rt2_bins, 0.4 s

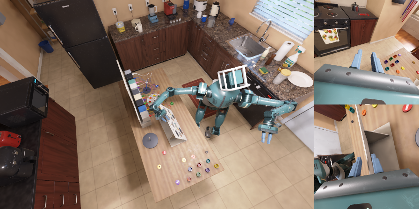R 434 -489 267, 10 64 -76, 53 -68 -50, 30. L 499 301 427, 91 0 -42, 0 -100 1, 27. Base. Camera 1006 -323 1508, -49 -21 -84, -28 96 -8

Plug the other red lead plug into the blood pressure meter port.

0 148 142 175 125 106 101 186 128 128 128 128 128 128 193 128 128 128
